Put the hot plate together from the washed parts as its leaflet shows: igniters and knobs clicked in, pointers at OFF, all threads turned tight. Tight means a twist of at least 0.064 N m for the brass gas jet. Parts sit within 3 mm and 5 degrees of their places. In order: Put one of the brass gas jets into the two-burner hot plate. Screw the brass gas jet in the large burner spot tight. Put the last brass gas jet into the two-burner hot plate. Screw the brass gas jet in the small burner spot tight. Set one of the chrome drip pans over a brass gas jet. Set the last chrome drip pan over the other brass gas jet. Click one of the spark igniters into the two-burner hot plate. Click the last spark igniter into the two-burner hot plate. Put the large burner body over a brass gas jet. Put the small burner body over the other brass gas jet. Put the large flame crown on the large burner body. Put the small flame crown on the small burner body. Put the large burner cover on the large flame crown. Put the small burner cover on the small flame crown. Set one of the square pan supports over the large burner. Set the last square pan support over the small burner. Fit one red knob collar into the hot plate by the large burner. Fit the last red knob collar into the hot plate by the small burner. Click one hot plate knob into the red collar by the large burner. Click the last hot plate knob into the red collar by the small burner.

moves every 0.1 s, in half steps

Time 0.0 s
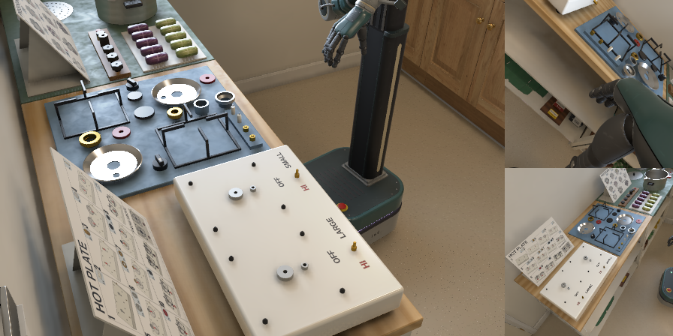C540 R566696603500600500417500444096t515488623i521606624m504606625r487607622l472604602e567692684

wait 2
Ri501500500r500489501l500498501
Ri502500500m501500500r500458494l502476507
Ri502500500m502500500r502437467l506446496
Rm502500500r503449447l507439468
Rr502477457l505461455
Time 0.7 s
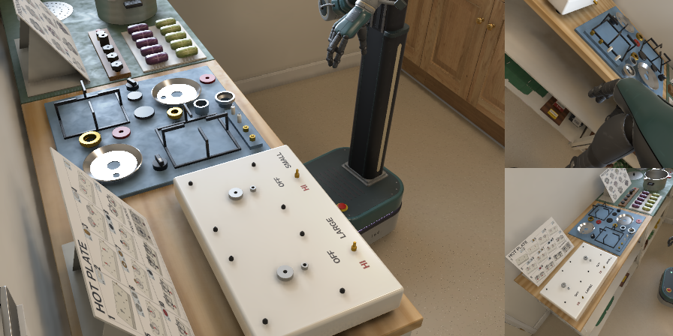C540 R566696603500600500417500444096t515488623i523605624m506606625r489543591l477550598e567692684

Rl501489465
Rr500500496l500500486
Rr500500498l501500497
R500504500r500500498l501500498
R500516500r500500498e500516500
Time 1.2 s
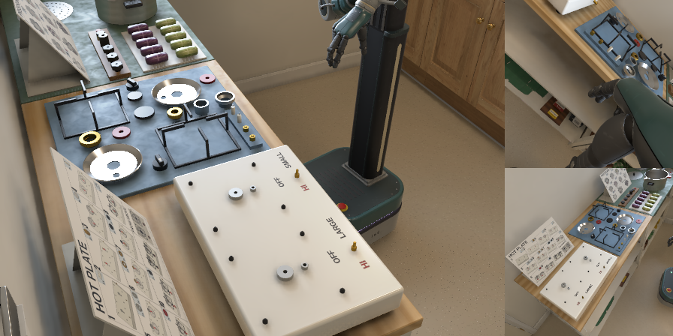C540 R566696603500600500417500444096t515488623i523606624m506606625r490539569l479538563e567692685

R503530501r500500498e500532500
R503544501r500500498l500500498e500542500
R500552500e500544506
R500554500l500501499e500544506
R501546502r500501499e501542502
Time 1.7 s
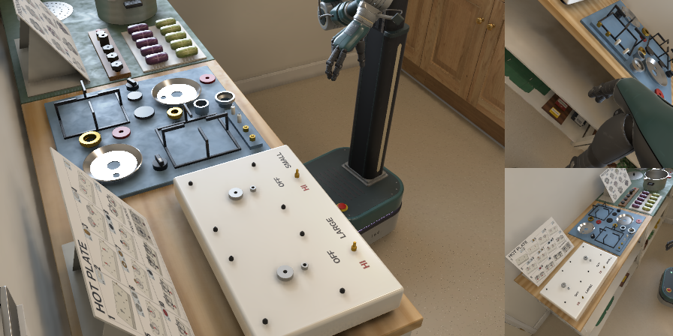C540 R566708603500600500417500444096t515488623i523606624m506606625r490539567l479539560e567702686

R503540501e500542500
R502538499e499542498
R500542500e499542498
R500542500e500542500
R501542502e500542500
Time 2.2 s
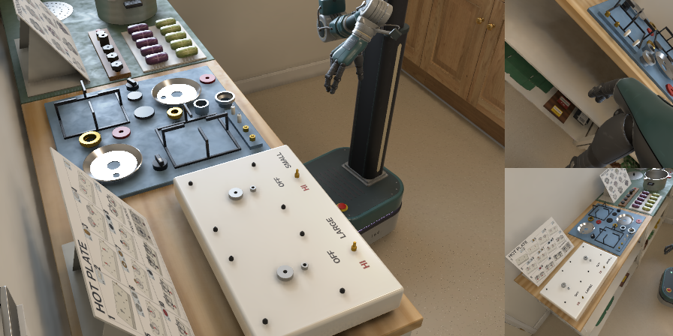C540 R566718603500600500417500444096t515488623i523606624m506606625r490540566l479539560e566713685

R502540499e501542497
R502534499e500542494
R500520500e502532493
Re501514496
hold
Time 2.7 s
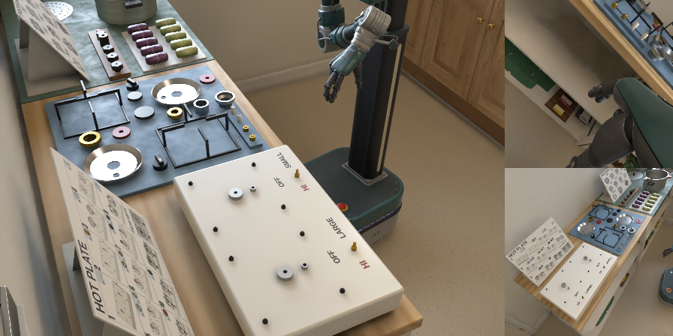C540 R566726603500600500417500444096t515488623i523606624m506606625r490540566l479539560e567722684

hold
hold
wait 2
R502502499500496500500
R503502495503492501500
R504504492503484501500e481500494
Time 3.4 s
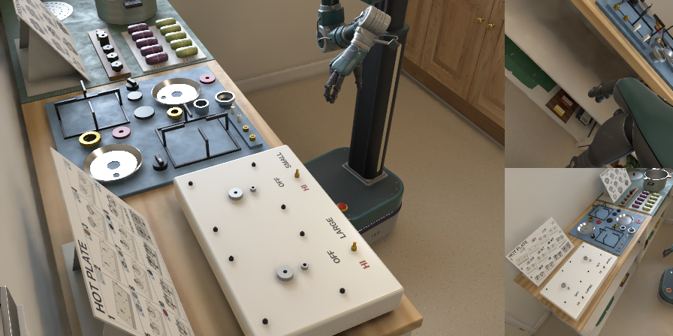C540 R566726602500600500418500443096t515488623i523606624m506606625r490540566l479539560e566722684

R506506487505478503500
R506508485507470502500e465500488
R507510483509464503500e455498485
R505512484509458503500e449496485
R505512484512452504500e444494483
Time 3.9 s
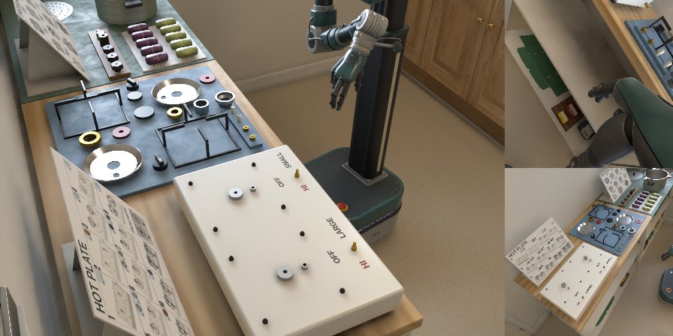C540 R567728598496600507438503421096t515488623i523606624m506606625r490540566l479539560e556721681

R506514485512448504500e439492480
R504514486515444506500e432488480
R501514489517440507500e427482478
R495514491517436507500e423476477
R491514497519434506500e419472476
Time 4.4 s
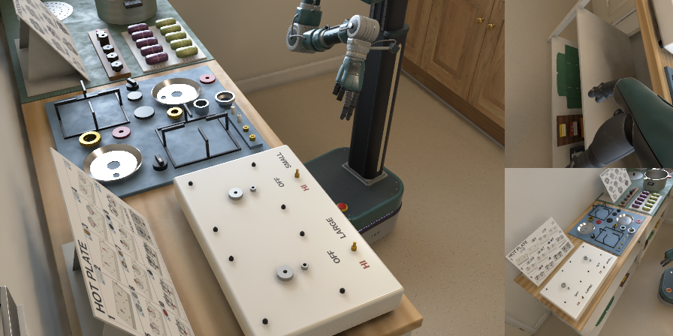C540 R567732595483597515486513402096t515488623i523606624m506606625r490540566l479539560e539717675

R487510500520432504500e416464475
R482508504520432504500e414458476
R477502507520432502500e415450477
R472498511521434501500e415444479
R468490513521436499500e417436479
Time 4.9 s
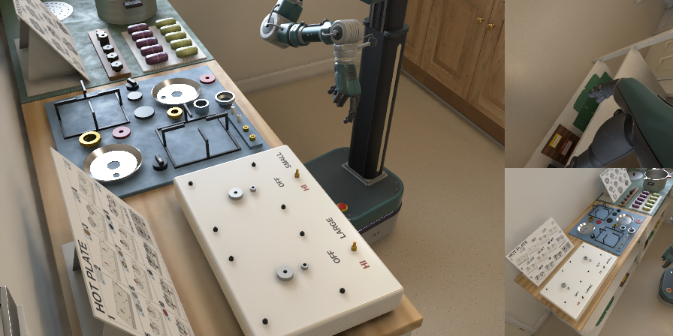C540 R561733596468593518543531415096t515488623i523606624m506606625r490540566l479539560e517705668

R465484516520440496500e418430483
R463476516518442492500e422426486
R461468517518446490500e427420488
R463460516515450487500e434418490
R465452514514454485500e439414495
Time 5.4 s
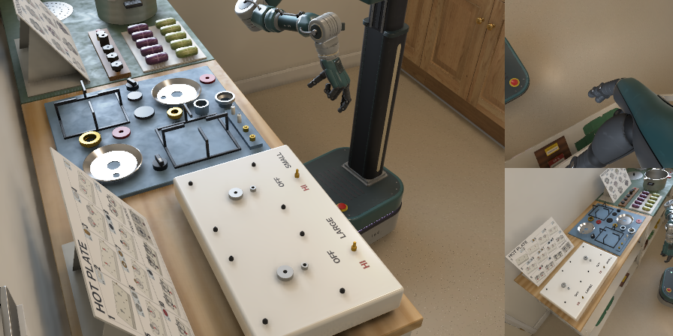C540 R551726600465592514580538454096t515488623i523606624m506606625r490540566l479539560e497686664

R466446513511460484500e446414497
R471440509508464480500e452414501
R476438510506468479500e459416503
R479434507504472480500e464418506
R484432503499476479500e471424507
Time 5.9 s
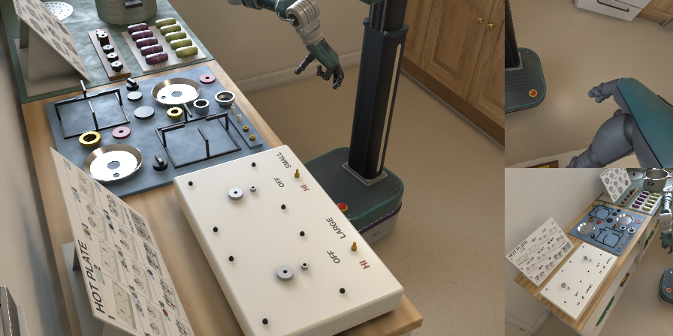C540 R545713603474596511595527483096t515488623i523606624m506606625r490540566l479539560e485663664

R488432502498480480500e477428507
R492436501498484480500e480432511
R493438498496488482500e486440509
R497442497495490485500e489446510
R499448496495492485500e492454509
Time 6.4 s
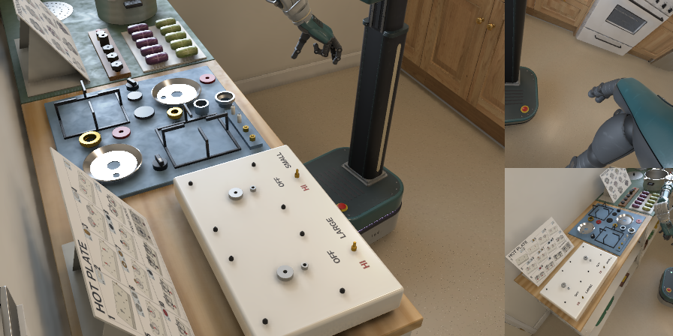C540 R542694603491600504600509499096t515488623i523606624m506606625r490540566l479539560e480646666

R501456496494494487500e494462508
R501464497495494491500e494466508
R502472499496496493500e496476506
R501480497498498494500
R501490497
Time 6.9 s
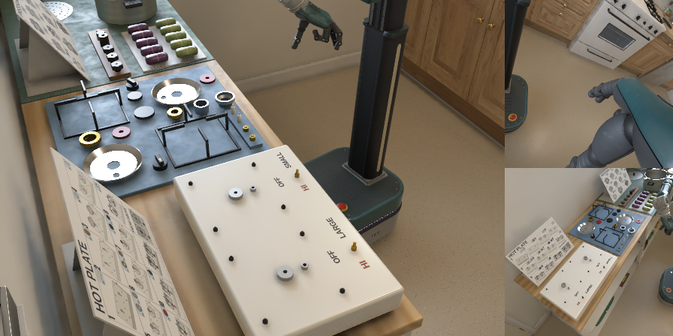C540 R542685602500600500600500504096t515488623i523606624m506606625r490540566l479539560e479638668

R504498499
hold
hold
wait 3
R504500501
hold
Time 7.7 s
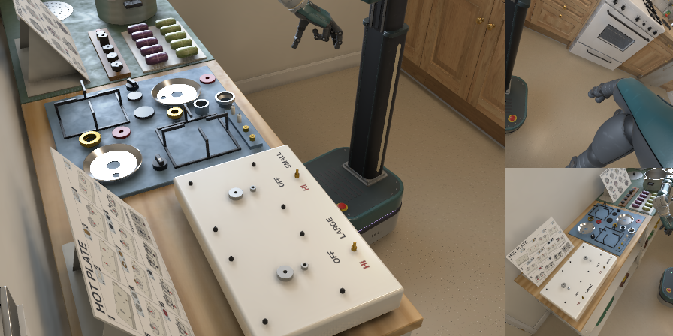C540 R542685602500600500600500504096t515488623i523606624m506606625r490540566l479539560e479638668

hold
R504500499
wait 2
B503502499
B510506497
B518512494
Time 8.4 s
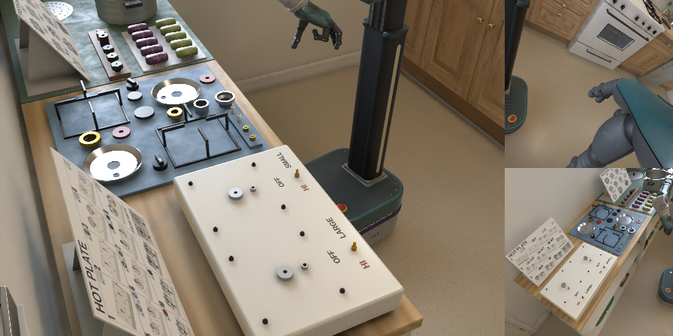C540 R541684600500600500600500503096t515488623i523606624m506606625r490540566l479539560e479638667

R501502496500500500500 B527517492
B534521490
B540525488
B545528486
B549531484
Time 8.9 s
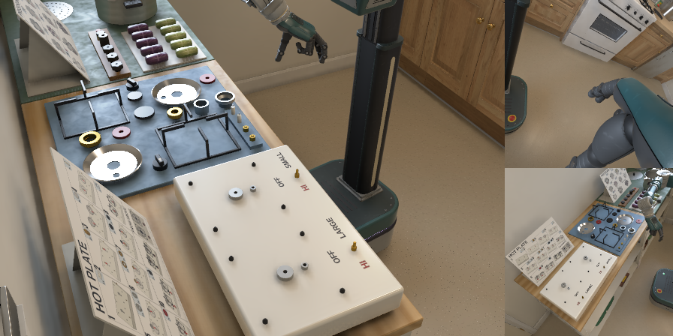C540 R528685580500600500600500499096t515488623i523606624m506606625r490540566l479539560e469638652

B552532483
B553533483
B553532484
B551531484
B548530485
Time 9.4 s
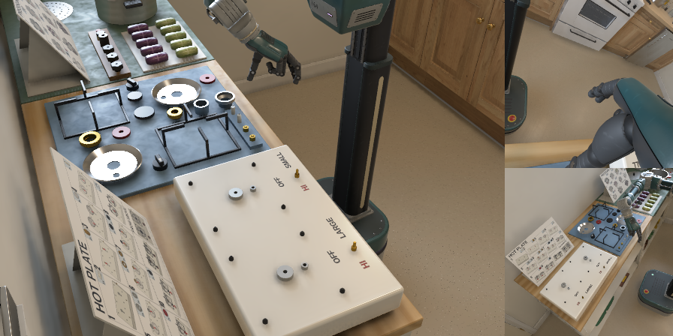C540 R508685555500600500600500493096t515488623i523606624m506606625r490540566l479539560e454638630

B544528486
B539524488
B532520490
B525516492
B517511494
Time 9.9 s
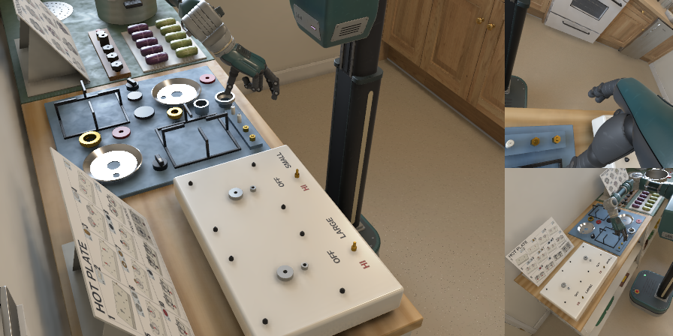C540 R495685539500600500599500489096t515488623i523606624m506606625r490540566l479539560e443638615

B508505497
R503500501
hold
hold
hold
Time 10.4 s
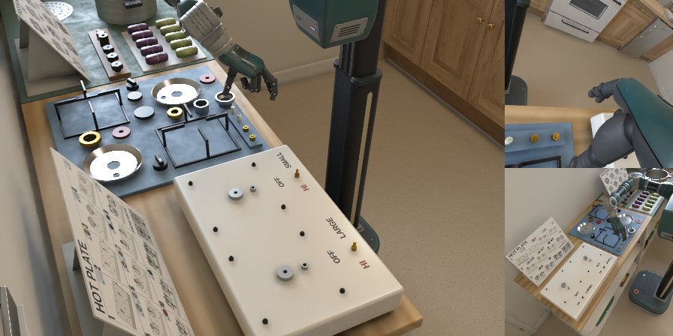C540 R495685539500600500599500489096t515488623i523606624m506606625r490540566l479539560e442638614

hold
hold
hold
hold
R502502499
R502506499t500503501i500494501m500497500
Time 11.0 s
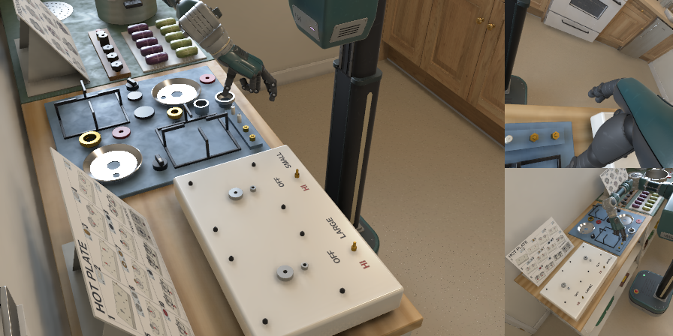C540 R494685539500600500599500489096t515488623i523605624m506606625r490540566l479539560e442638614

R504514499t500508501i500489501m500492500
R504518501t500512501i501486501m500488500
R504520501t500512500i501488500m500488500
R504520501t500511500i500489500m500488500
R504522499t500512500i500489500m500488500
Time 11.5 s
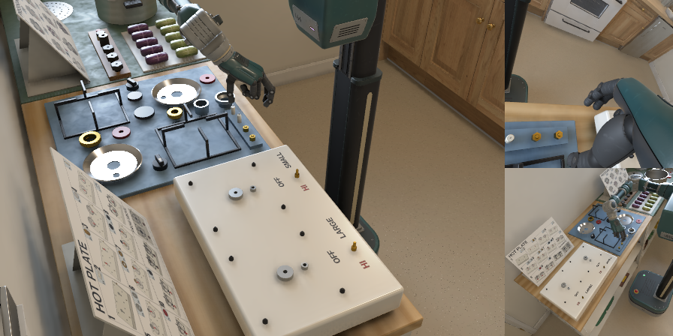C540 R495690539500600500599500489068t515504624i524585626m506589625r490540566l479539560e442641614

R504522499t500514500i500488500m500488500
R502522499t500512500i500488500m500488500
R503522501t500511500i500493500m500488500
R504522501t500509500i500494500m500495500
R504522501t500502500m500495500
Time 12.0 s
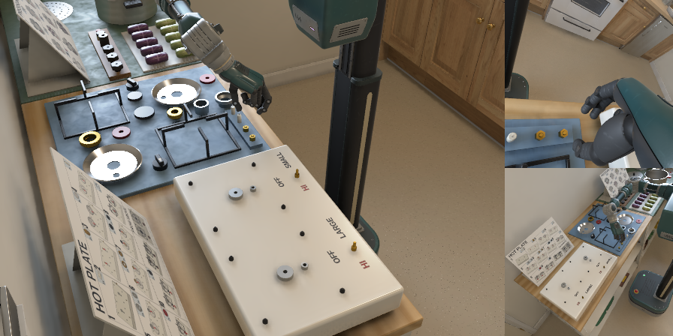C540 R495696539500600500599500489036t515522624i524571626m506573625r490540566l479539560e442645614

R504522499t500503500m500497500e501506497
R504522499i500497499l500500499
R504522501t501511498i499494499m500495499r500500498l500500498
R504522501t500502500i500499500m500499500r500500499l501500500
R503522501t500499500i500502500r500500501l500500501
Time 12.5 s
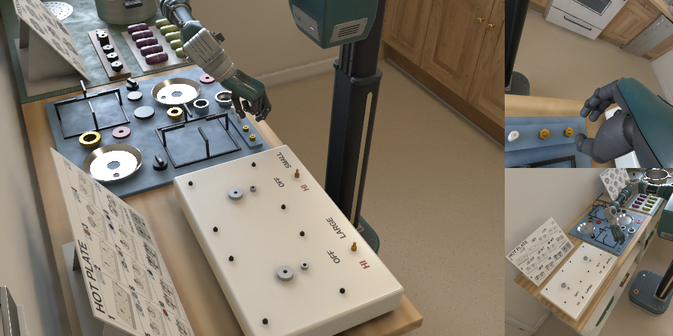C540 R495702539500600500599500489026t516527624i523567625m506569625r490540565l479539559e442647614

R502522499r500500501l500500501
R503522501i500502500
R504522501
R504520501
R504518499
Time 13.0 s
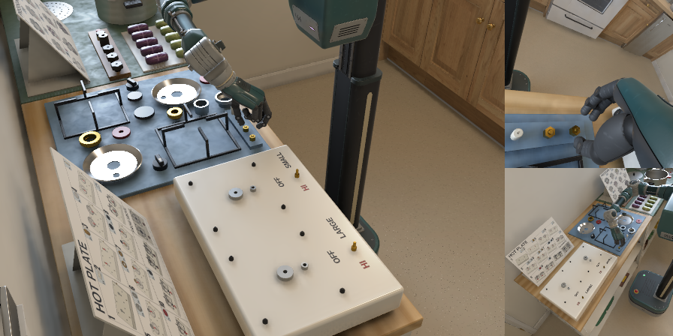C540 R495707539500600500599500489031t515524624i524570625m506569625r490540566l478539560e443651614

R504514499
R502510499
hold
R502502499
hold
hold
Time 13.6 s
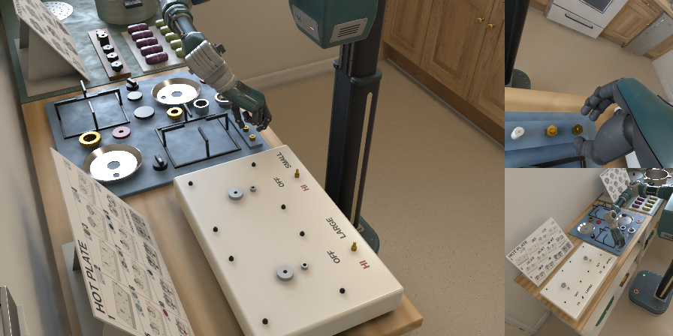C540 R495709539500600500599500489031t515524624i524570625m506569625r490540566l478539560e443652614

R505504496
R506510494
R506522494500502500500e503508495
R505530496e504510492
R505530496
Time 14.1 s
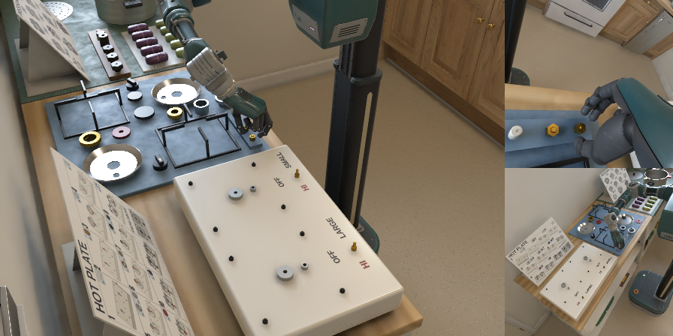C540 R496714538500600500599500488031t515524624i524570625m506569625r490540566l478539560e444654613

R504524499t500502500i500498500m500497500
R504514499t500508500i500493500m500492500
R502506499t500511500i500489500m500488500
Rt500510500i500490500m500495500
Rt500503500i500495500m500495500
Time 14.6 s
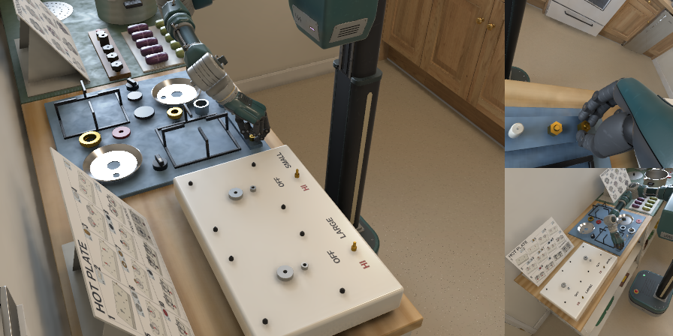C540 R496717538500600500599500488011t515534624i524559625m506560626r490540566l478539560e444656613

Rt500499500i500501500m500499500
Rt500504498i499499499m500496498r500500499l500500499
Rt501509497i499496498m500495497r500500497l501500497
Rt500506498i500497499m500497498
Rt500506498m500497499r500500497l501501497
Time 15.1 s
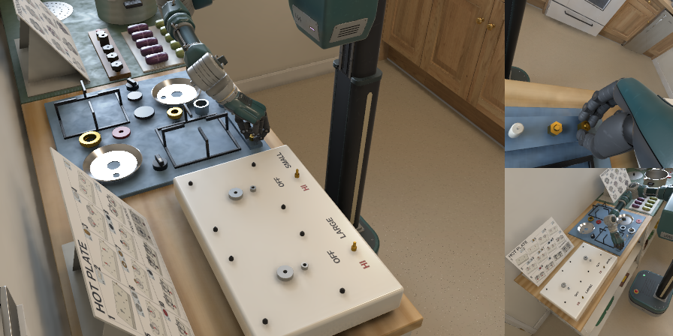C540 R496717538500600500599500488009t516534624i524559625m506558625r490540564l479539557e444656613

Rr500500497l501500498
R502498499i499497499m500496499r500500497l500500498
R502488499r500500497l500500498
R499474503r500500497l500500498
R485452507501504502500
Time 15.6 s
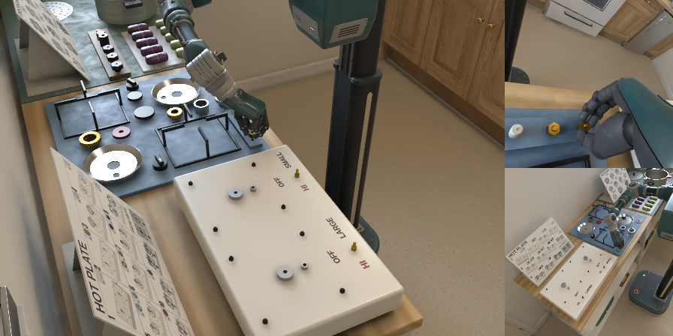C540 R496714538500600500599500488009t516535623i524559625m506558625r490540560l479540554e444654613

R467436515501506502500r500501498l500501498
R442428528500510500500e482458554
R420434537500514500500e483458569
R409444543500516500500t500507498i499496499r500501499l500501499e487470576
R411458542502514499500t500508498m500496498e492478566
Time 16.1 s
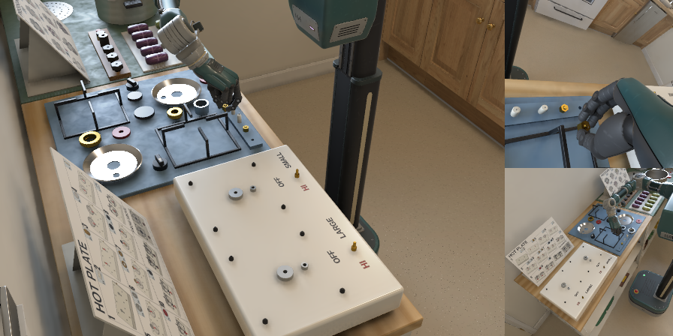C540 R476697547500600499597500476009t515535623i523559625m506558625r490541557l478541552e440645627

R430474531502512499500t500509498i499495499m500495498l500501499
R454484519500508500500t500510497r499501499
R480492509t500509498
Rt500506498i500496498m500496498r500501499
R504500499503500501500r500501499
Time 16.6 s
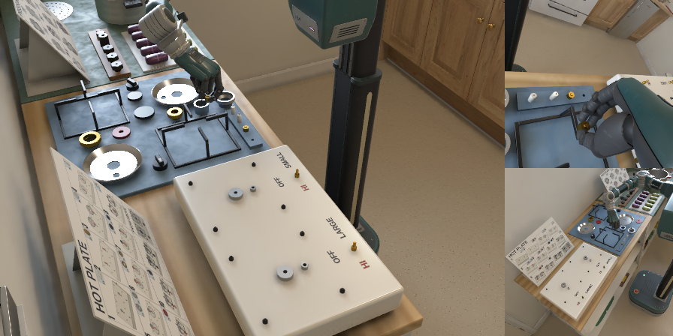C540 R467694551500600499596500472008t515535624i524558625m506558625r490542556l478542551e439643635

Ri499497499
Rt501507498
hold
B500503500
B500509500
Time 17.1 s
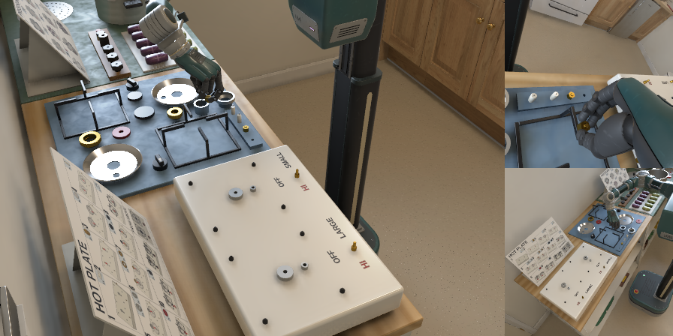C540 R468694551500600500596500472009t516534624i523558625m506558625r490543556l478542551e439643635

B500517500
B500524500
B500530500
B499536500
B499542500
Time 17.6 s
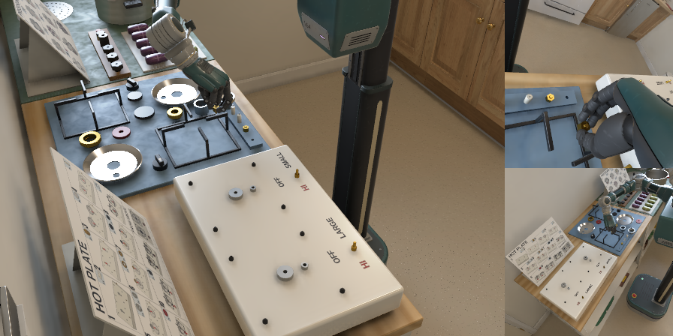C540 R474694537500600500596500472009t516534624i523558625m506558625r490543556l478542551e445643622

B500547500
B500552500
R501500497 B500557500
B499562500
B500565500
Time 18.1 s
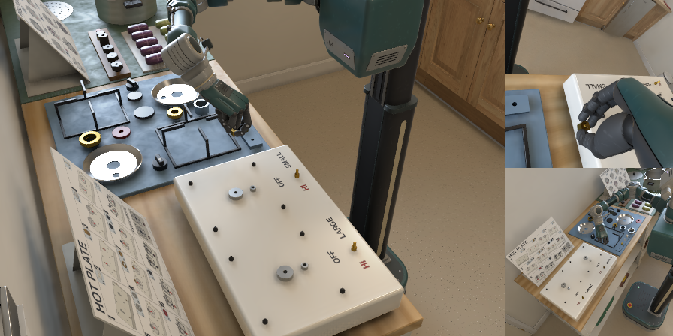C540 R486694514500600500596500472009t516534624i523558625m506558625r490543556l478542551e457643597

B500568500
B500570500
B499572500
B499573500
B499574500
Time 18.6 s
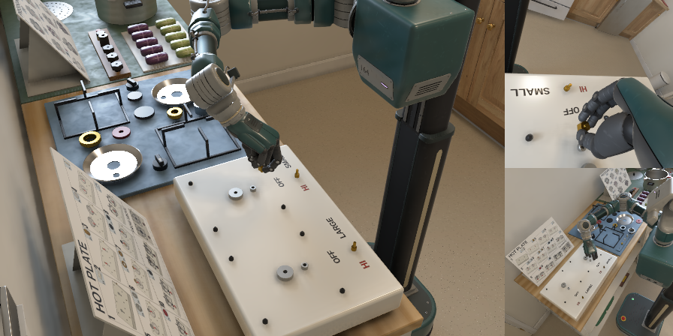C540 R502694480500600500596500472009t516534624i523558625m506558625r490543556l478542551e473643564

B500574500
B500573500
B500571500
B500569500
B500566500
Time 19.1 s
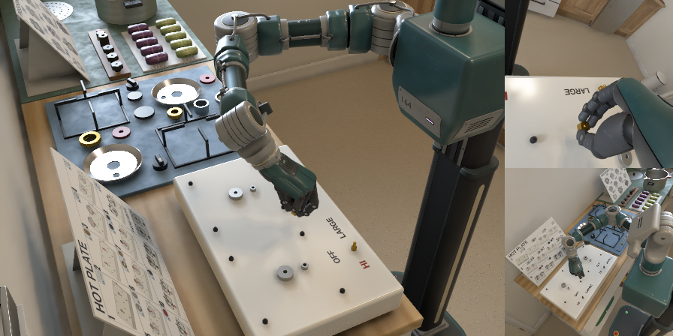C540 R520694443500600500596500472009t516534624i523558625m506558625r490543556l478542551e490643530

B499563500
B499560500
B500555500
B500550500
B500545500
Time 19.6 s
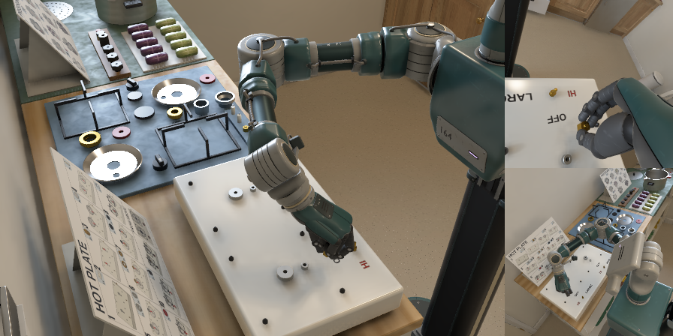C540 R533694416500600500596500472009t516534624i523558625m506558625r490543556l478542551e503643502

Rt500507498i500496499m500497499 B500539500
B500533500
B499527500
B499520499
B500513500
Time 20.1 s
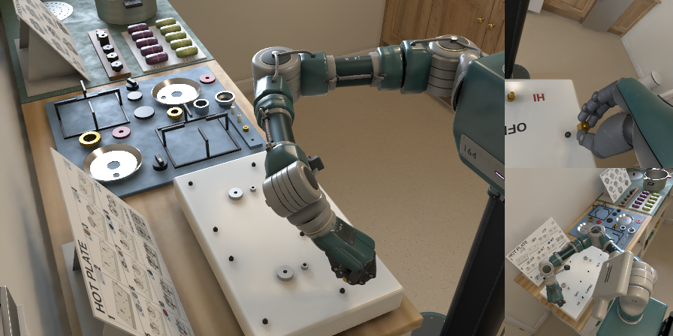C540 R539694403500600500596500472008t515534624i524558625m507558625r490543556l478542551e511643488

B500506500
hold
hold
hold
hold
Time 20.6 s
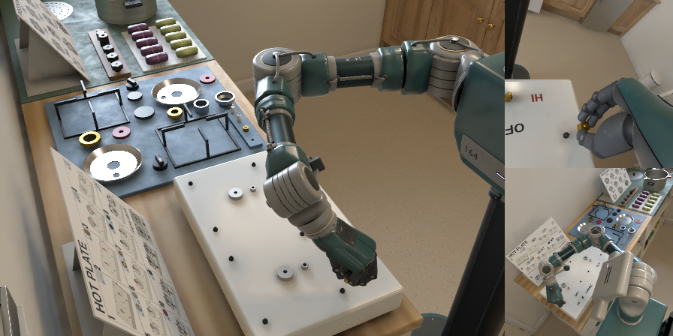C540 R539694403500600500596500472008t515534624i524558625m507558625r490543556l478542551e511643486

hold
R493500504500502500500
R479500513500504500500
R458502524500508500500
R439504533500510500500
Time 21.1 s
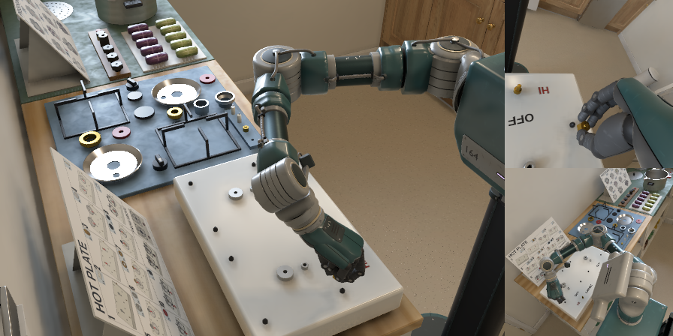C540 R533694406500600500595500468008t515534624i524558625m507558625r490543556l478542551e511643490

R423504540500512500500
R415504543500514500500e504496543
R421502541501514502500
R430502538501512502500
R450500527501508502500
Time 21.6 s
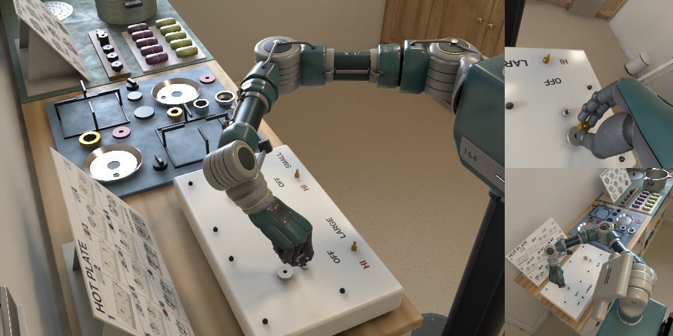C540 R512695416500600500590500457008t515534624i524558625m507558625r490543556l478542551e512644500

R468502517
R487500506500502500500
hold
hold
R506502494501500502500t502507499
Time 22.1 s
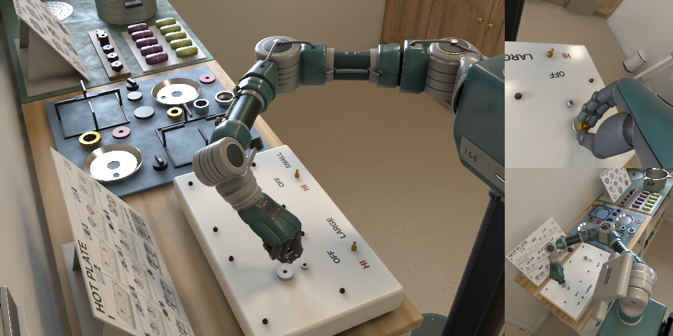C540 R509696418500600500590500456008t515534624i524558625m507558625r490543556l478542551e512644501

R511504488
R517510480
R519514475
R515516480
R510516491
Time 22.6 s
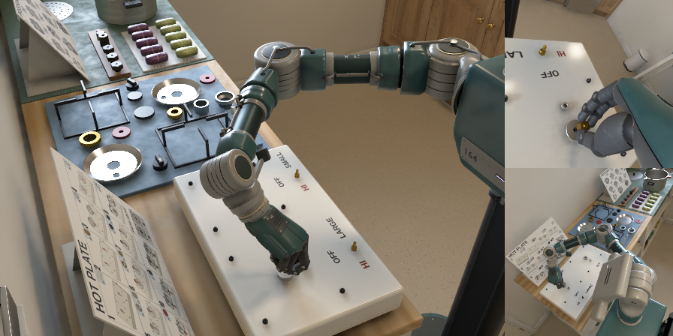C540 R512699413500600500590500456008t516535624i524558625m507558625r490543556l478542551e512646498

R505512496
R504508499
Rt500508497i499495498
Rt500509497m499496499
Rt500510497i498494498
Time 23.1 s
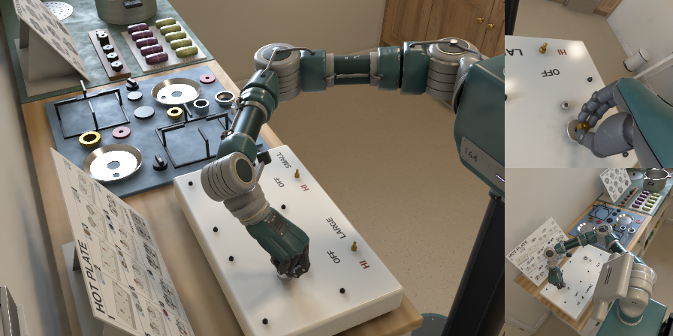C540 R512700413500600500590500456007t516535624i524558625m506557625r490543556l478542551e512646498

Rt500510496m499495498
Rt500511496i498493498m500495498
R502498499
R502494499
R501494502
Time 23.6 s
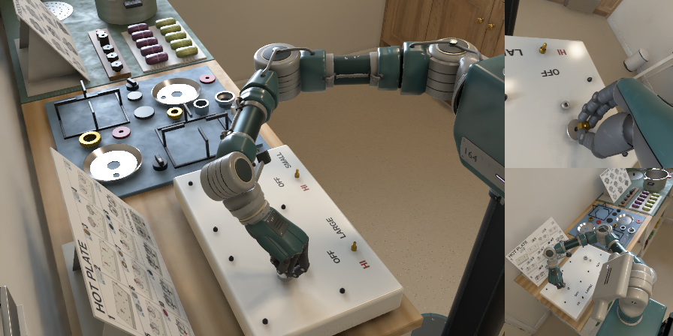C540 R512700413500600500590500456007t516535624i524558625m506557625r490543556l478542551e512646498

R502496506t500509498i499494498m500496499
R503500503t500507498i499495498m500497499
R503502501
R502506499
R502506499
